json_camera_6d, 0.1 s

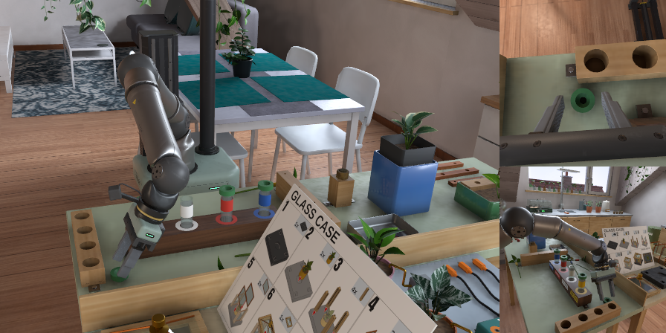R -275 207 1161, -50 85 18, -36 -40 84, 54. Camera 711, 4 -91 -41
{"arm": {"position": [-0.275, 0.207, 1.161], "rotation": [-0.787, -0.355, -0.505, -0.362, -0.396, 0.844], "gripper": 0.054}}

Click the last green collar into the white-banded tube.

{"arm": {"position": [-0.277, 0.222, 1.167], "rotation": [-0.787, -0.356, -0.504, -0.362, -0.395, 0.845], "gripper": 0.054}}
